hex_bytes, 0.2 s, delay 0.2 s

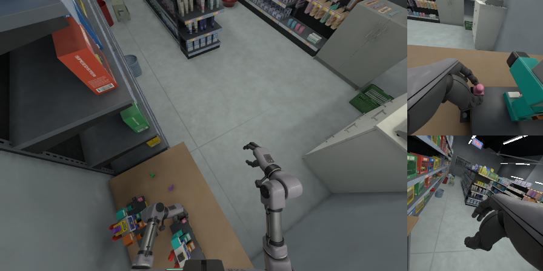R 215 649 184, -29 90 31, -7 -34 94, 50, tips 15 15 124, 23 79 125, 5 79 125, -11 40 66, -27 37 60. L -119 949 -131, 34 76 -56, -74 -15 -66, 8, tips 15 -29 124, 22 -61 125, 5 -45 63, -12 -43 55, -28 -40 50. Base. Head 0 66. Camera 980, 0 91 41, 100 0 0

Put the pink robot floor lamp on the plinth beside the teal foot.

8008008008008008007B08008008008008008008008008008008008008008008007FD808805800800800E118058128018007EC804800800800800800800800800800800800800800800
